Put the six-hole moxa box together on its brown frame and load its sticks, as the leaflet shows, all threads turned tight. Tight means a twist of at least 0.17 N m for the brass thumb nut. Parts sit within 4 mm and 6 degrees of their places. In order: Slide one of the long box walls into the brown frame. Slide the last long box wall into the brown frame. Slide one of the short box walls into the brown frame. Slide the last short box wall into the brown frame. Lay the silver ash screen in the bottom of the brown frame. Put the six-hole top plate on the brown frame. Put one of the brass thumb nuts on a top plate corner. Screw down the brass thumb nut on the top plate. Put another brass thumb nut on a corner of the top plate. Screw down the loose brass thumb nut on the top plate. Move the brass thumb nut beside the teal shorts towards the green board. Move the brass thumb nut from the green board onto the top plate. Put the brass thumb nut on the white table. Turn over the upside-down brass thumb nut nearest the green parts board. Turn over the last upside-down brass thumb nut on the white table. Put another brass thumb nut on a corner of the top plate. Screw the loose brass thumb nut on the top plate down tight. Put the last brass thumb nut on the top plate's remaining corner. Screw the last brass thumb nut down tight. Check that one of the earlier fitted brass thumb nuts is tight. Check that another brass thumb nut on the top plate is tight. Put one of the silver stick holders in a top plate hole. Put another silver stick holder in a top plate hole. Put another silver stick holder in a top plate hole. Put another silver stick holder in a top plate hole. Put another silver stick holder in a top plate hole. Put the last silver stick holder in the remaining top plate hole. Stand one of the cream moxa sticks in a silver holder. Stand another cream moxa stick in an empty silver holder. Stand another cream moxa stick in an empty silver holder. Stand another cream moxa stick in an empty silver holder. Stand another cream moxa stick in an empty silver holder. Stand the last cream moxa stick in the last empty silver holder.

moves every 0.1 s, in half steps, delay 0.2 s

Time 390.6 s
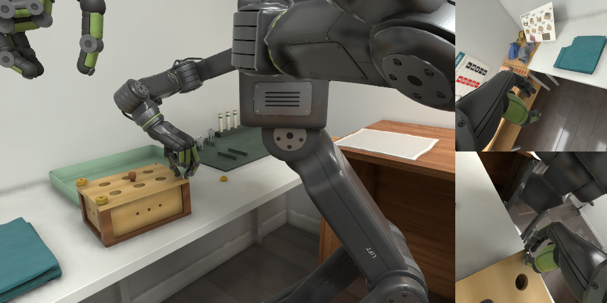C518 R465578445499600499598500479008t515537623i523558625m506561624r490540565l478539559e464526517 L456504332499600500599501513034t515477624i523429626m506429625r490460566l478461560e537501311

R502498504498550501500
R502500504500578500500
R502498504500590500500e537506571
R504498503498590501500
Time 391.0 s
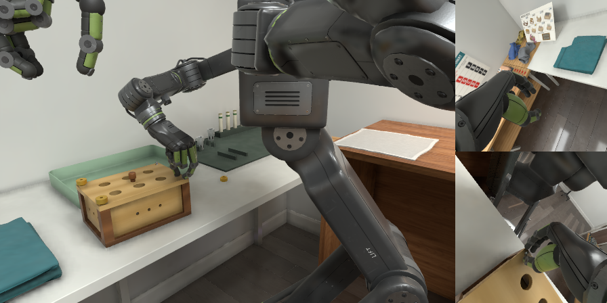C518 R465578445499600499588500452012t515533625i523560625m506561625r490541566l478539560e467527522 L456504332499600500599501513034t515477624i523429626m506429625r490460566l478461560e537500311

R503498501498590501500
R503498501498592501500
R503498501498590501500
R503498501500588500500
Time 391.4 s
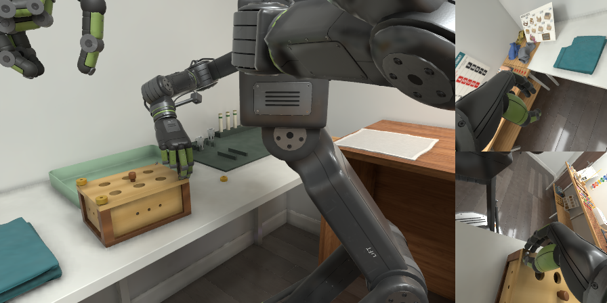C518 R465578446499600499537500407012t515533625i523560625m506561625r490541566l478539560e475528537 L456504332499600500599501513034t515477624i523429626m506429625r490460566l478461560e537500311

R503500501500586500500
R503500501500586500500
R501498502498582501500
R500496500498572501500
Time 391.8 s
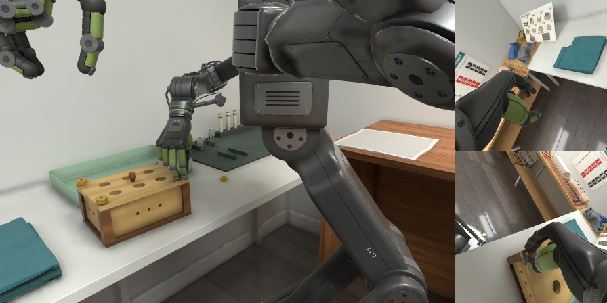C518 R466578446500600499473499404012t515533625i523560625m506561625r490541566l478539560e483531544 L456504332499600500599501513034t515477624i523429626m506429625r490460566l478461560e537500311

R498498501500546500500
hold
R501500502501502502500
hold
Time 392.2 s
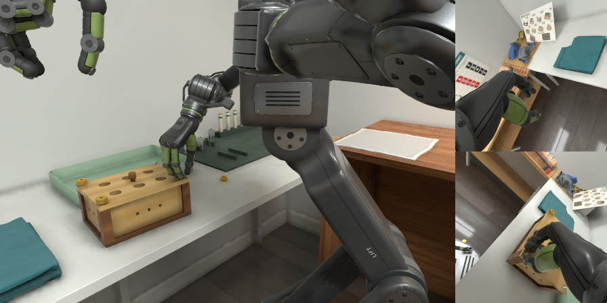C518 R466578446500600498435498424012t515533625i523560625m506561625r490541566l478539560e487541542 L456504332499600500599501513034t515477624i523429626m506429625r490460566l478461560e537500311

hold
hold
hold
Rt500491500i500509500m500509500
hold
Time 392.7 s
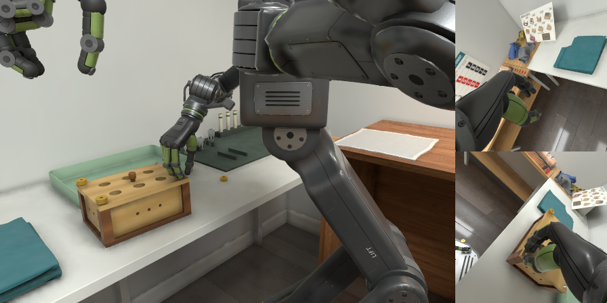C518 R466578446499600498435498424012t515533625i523560625m506561625r490541566l478539560e487541541 L456504332499600500599501513034t515477624i523429626m506429625r490460566l478461560e537500311

Ri500508500
hold
Rm500501500
hold
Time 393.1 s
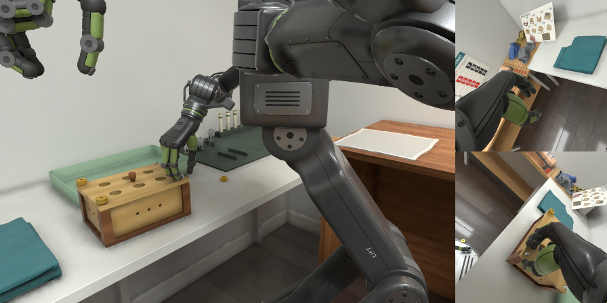C518 R466578446499600498435498424030t515525625i523569625m506569625r490541566l478539560e487541541 L456504332499600500599501513034t515477624i523429626m506429625r490460566l478461560e537500311

R499496503
R499490503
R501482502
R501478502
R501480502500486500500
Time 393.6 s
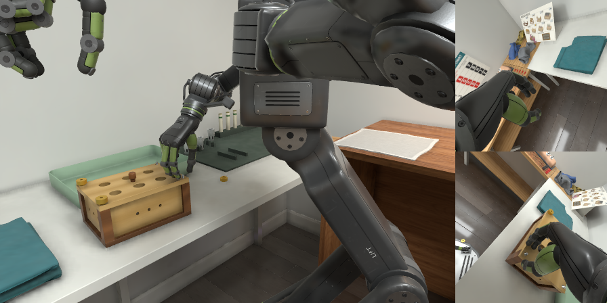C518 R466576446499600499435498424031t515524625i523570625m506570625r490541566l478539560e487541541 L456504332499600500599501513034t515477624i523429626m506429625r490460566l478461560e537500311

R501490502502450499500
R499498503502420499500
R497498504499412498500
R497496504499410498500
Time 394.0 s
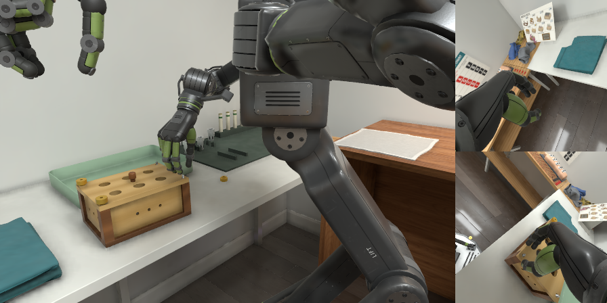C518 R466573446499600500457499410031t515524625i523570625m506570625r490541566l478539560e485536543 L456504332499600500599501513034t515477624i523429626m506429625r490460566l478461560e537500311

R498496501499410498500
R498498501499408498500
R500498500499408498500
R500498500497408499500
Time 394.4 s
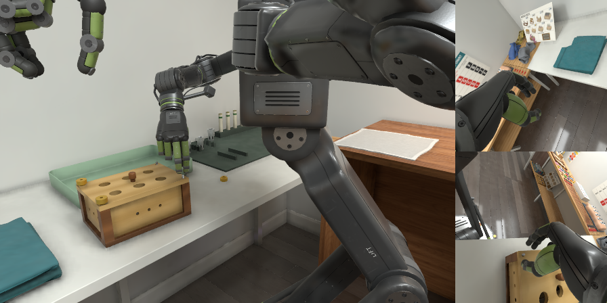C518 R465573446499600500522500403031t515524625i523570625m506570625r490541566l478539560e478525542 L456504332499600500599501513034t515477624i523429626m506429625r490460566l478461560e537500311

R500498500500410500500
R501498502500410500500
R501498502500408500500
R500498500500424500500
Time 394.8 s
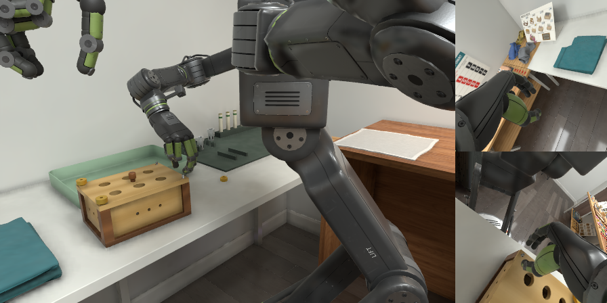C518 R465573445499600499579500439031t515524625i523570625m506570625r490541566l478539560e470524530 L456504332499600500599501513034t515477624i523429626m506429625r490460566l478461560e537500311

R500498500502460499500
R501500502503488501500
R502500504
hold
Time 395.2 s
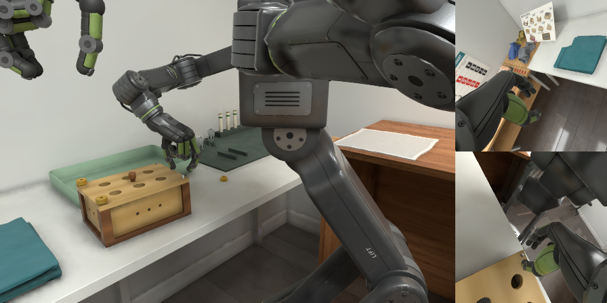C518 R465573445500600499598500479031t515524625i523570625m506570625r490541566l478539560e464523518 L456504332499600500599501513034t515477624i523429626m506429625r490460566l478461560e537500311

R501502502
R501510502
R501516502
R501518502
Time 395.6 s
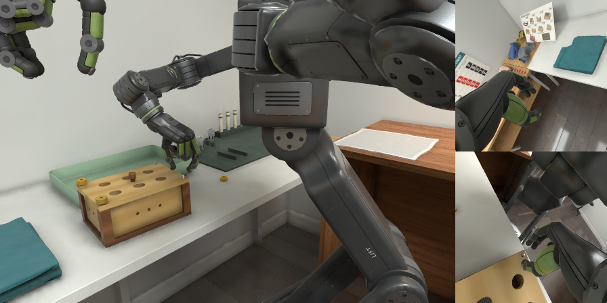C518 R465574446499600500598501479031t515524625i523570625m506570625r490541566l478539560e464523517 L456504332499600500599501513034t515477624i523429626m506429625r490460566l478461560e537500311

R503516501
R503508501
R501502502
hold
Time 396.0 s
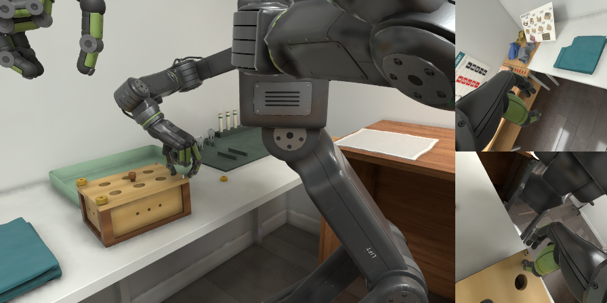C518 R465578445499600500598501479031t515524625i523570625m506570625r490541566l478539560e464526517 L456504332499600500599501513034t515477624i523429626m506429625r490460566l478461560e537500311

hold
R501500502498500501500
R501502502t500506500i500495500m500495500
hold
Rt500506500i500495500m500495500
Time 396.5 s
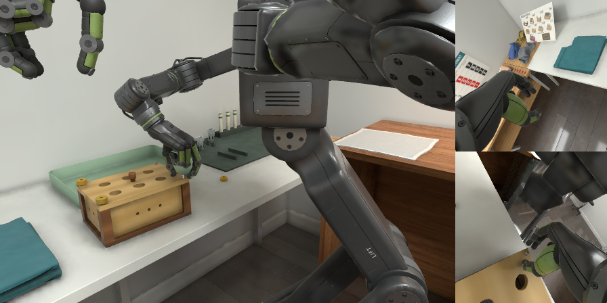C518 R465578445499600499598501479030t515524625i523570625m506570625r490541566l478539560e464526517 L456504332499600500599501513034t515477624i523429626m506429625r490460566l478461560e537500311

Rt500505500i500494500m500495500
Rt500502500i500498500m500499500
Rt500508498i500496499m500496499r500500498l501500498
R501498502500502500500t500503499m500498500r500499500l501500500
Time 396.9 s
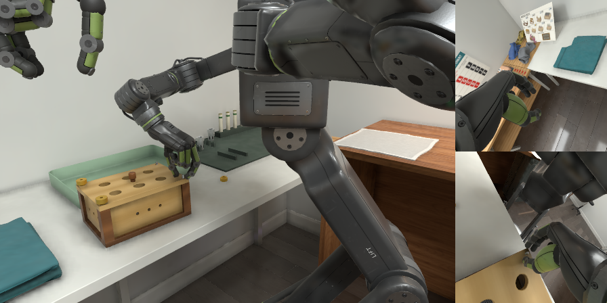C518 R465578445499600499598501479016t515532625i523563626m506563625r490541566l478539560e465526517 L456504332499600500599501513034t515477624i523429626m506429625r490460566l478461560e537500311

R501498502500508500500t500508498i500495499m500496499r500500498l500500498e500496504
R501498502500522500500t500499500i500500501m500500499r500500501l500500501e503496516
R501498502500550500500t500496501i500501501m500500501
R502500504498578501500m500501501
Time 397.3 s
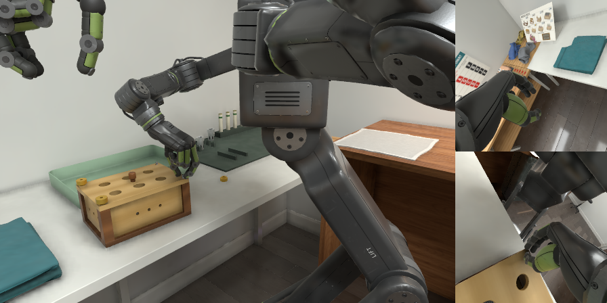C518 R465578445499600499597501474006t515538623i524558625m506560625r490540565l479539559e465526518 L456504332499600500599501513034t515477624i523429626m506429625r490460566l478461560e537500311

R504500503498590501500
R504498503498592501500e541500569
R503498501498590501500
R501498502498592501500
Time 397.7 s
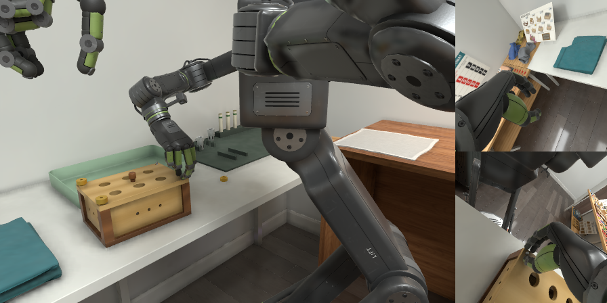C518 R465578446499600499567500426012t515533624i523560626m506560625r490540566l479539560e471528530 L456504332499600500599501513034t515477624i523429626m506429625r490460566l478461560e537501311

R503500501497590499500
R504500503498588501500
R504500503500588500500
R503498501500590500500
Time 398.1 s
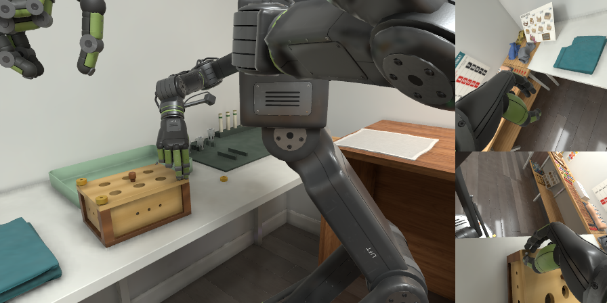C518 R465578446499600499505499400012t515533624i523560626m506560625r490540566l479539560e479528542 L456504332499600500599501513034t515477624i523429626m506429625r490460566l478461560e537501311

R500496500498582501500
R498496501498570501500
R498498501500544500500
hold
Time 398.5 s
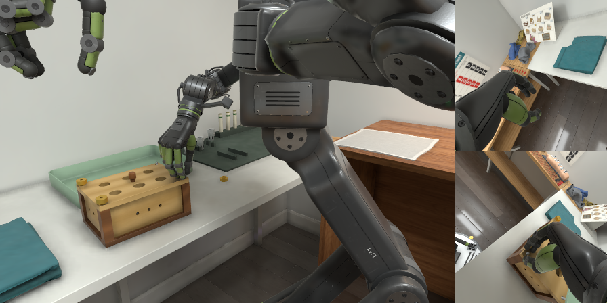C518 R466578446499600498446498416012t515533624i523560626m506560625r490540566l479539560e486536544 L456504332499600500599501513034t515477624i523429626m506429625r490460566l478461560e537501311

hold
hold
hold
Rt500496500i500505500m500505500
R501500502t500491500i500510500m500510500
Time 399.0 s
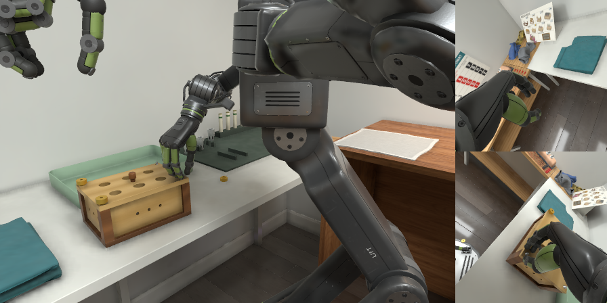C518 R466578446499600498435498424012t515533624i523560626m506560625r490540566l479539560e487540542 L456504332499600500599501513034t515477624i523429626m506429625r490460566l478461560e537501311

hold
Rm500505500
hold
Rt500499500
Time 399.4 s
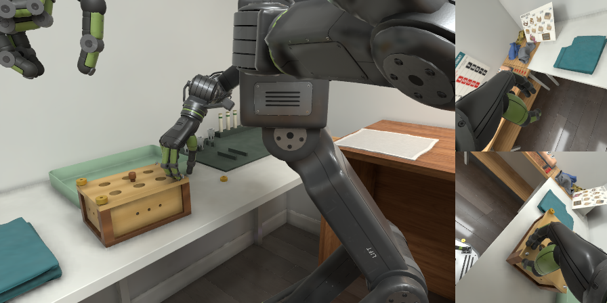C518 R466578446499600499435498424029t515525624i523569626m506569625r490540566l479539560e487540542 L456504332499600500599501513034t515477624i523429626m506429625r490460566l478461560e537501311

hold
R501492502
R501484502
R501478502
R501478502500496500500
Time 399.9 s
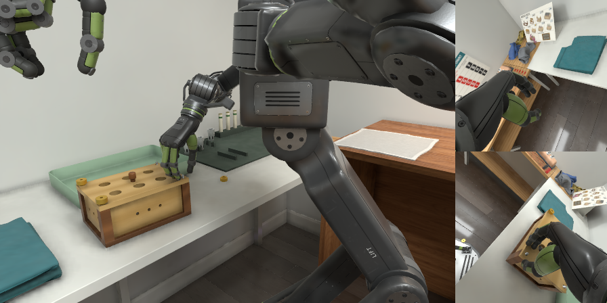C518 R466577446499600499435498424031t515524624i524570626m506570625r490540566l479539560e486540542 L456504332499600500599501513034t515477624i523429626m506429625r490460566l478461560e537501311

R499486503500464500500
R499496503500430500500
R497498504500414500500
R497496504500410500500
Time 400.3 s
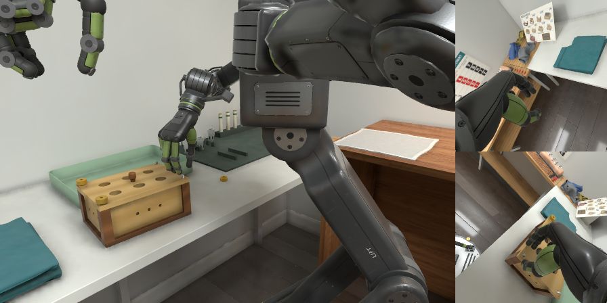C518 R466574446499600499451499413031t515524624i524570626m506570625r490540566l479539560e485536543 L456504332499600500599501513034t515477624i523429626m506429625r490460566l478461560e537501311

R498496501499408498500e467464483
R498498501499408498500
R498498501499410498500
R498498501500408500500
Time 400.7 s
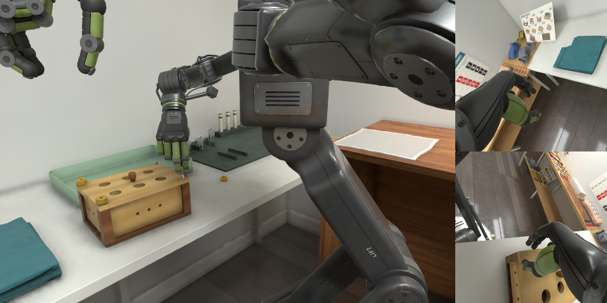C518 R465573446499600500516500401031t515524624i523570626m506570625r490540566l479539560e479525543 L456504332499600500599501513034t515477624i523429626m506429625r490460566l478461560e537500311

R500498500500408500500
R500498500500408500500
R501498502500410500500
R501498502500414500500
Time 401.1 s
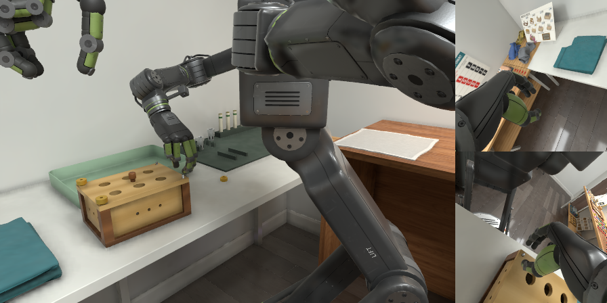C518 R465573446499600499575500434031t515524624i523570626m506570625r490540566l479539560e470524532 L456504332499600500599501513034t515477624i523429626m506429625r490460566l478461560e537500311

R501498502500444500500
R501498502502480499500
hold
R501500502
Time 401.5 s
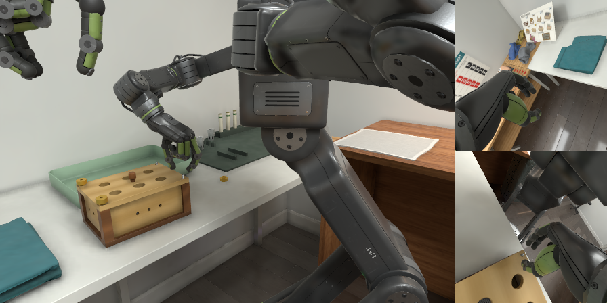C518 R465573445499600499598501479031t515524624i523570626m506570625r490540566l479539560e464524518 L456504332499600500599501513034t515477624i523429626m506429625r490460566l478461560e537500311

Re496494497
R502508499
R502516499
R501520502
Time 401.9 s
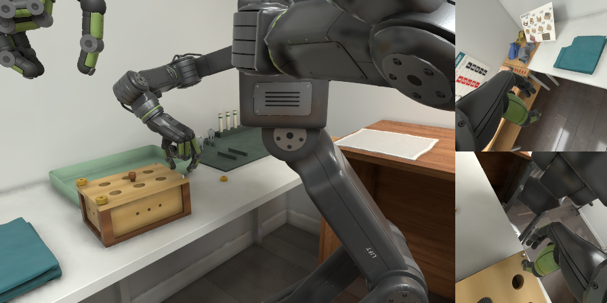C518 R465574446499600499598501479031t515524624i524570626m506570625r490540566l479539560e464523518 L456504332499600500599501513034t515477624i523429626m506429625r490460566l478461560e537501311

R502518504
R502510504
R501502502
hold
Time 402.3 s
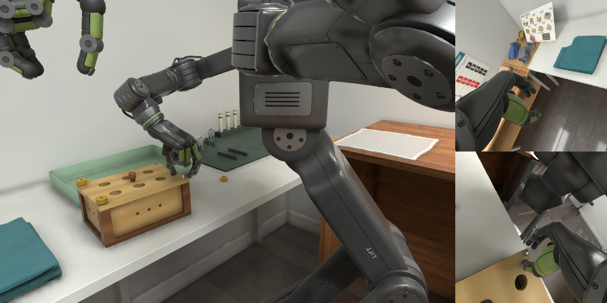C518 R465578445499600499598500479031t515524624i524570626m506570625r490540566l479539560e464525517 L456504332499600500599501513034t515477624i523429626m506429625r490460566l478461560e537501311

hold
R501500502
R501502502498500501500t500505500i500494500m500495500
hold
Rt500505500i500494500m500495500
Rt500504500i500495500m500495500
